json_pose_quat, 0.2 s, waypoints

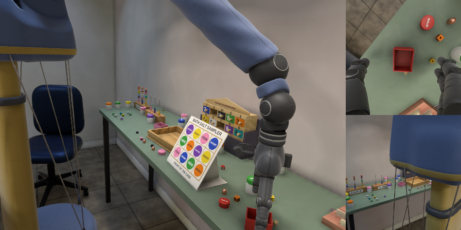R 214 -1129 64, 0 0 -100, 91 42 0, 152, tips 0 -91 177, 15 89 179, -15 88 178. Base. Camera -338 -1343 442, 68 68 -26, 72 -70 4
{"arm": {"position": [0.214, -1.129, 0.064], "rotation": [0.001, -0.537, -0.844, -0.002], "gripper": 0.152, "thumb": [0.000, -0.091, 0.177], "index": [0.015, 0.089, 0.179], "middle": [-0.015, 0.088, 0.178]}, "base": [0.000, 0.000, 0.000]}

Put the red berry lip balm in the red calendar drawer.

{"arm": {"position": [0.215, -1.128, 0.069], "gripper": 0.135, "thumb": [0.000, -0.079, 0.177], "index": [0.015, 0.078, 0.179], "middle": [-0.015, 0.078, 0.178]}}
